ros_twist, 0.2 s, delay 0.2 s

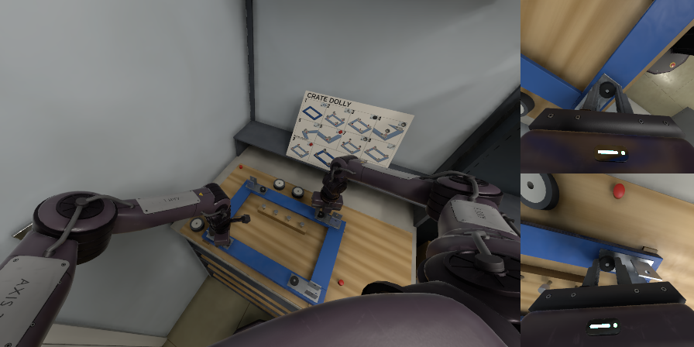R 449 -424 61, 0 0 -100, -50 -87 0, 27. L 472 -11 59, 0 0 -100, -96 27 0, 28. Base. Camera 130 -29 792, 63 -23 -74, -34 -94 0

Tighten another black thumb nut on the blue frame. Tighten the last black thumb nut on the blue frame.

right_twist: {linear: {x: 0.000, y: 0.000, z: 0.000}, angular: {x: 0.00, y: 0.00, z: -0.61}}
right_gripper: {position: 0.000}
left_twist: {linear: {x: -0.002, y: 0.000, z: 0.000}, angular: {x: 0.00, y: 0.00, z: -0.62}}
left_gripper: {position: 0.000}
cmd_vel: {linear: {x: 0.000, y: 0.000}, angular: {z: 0.00}}
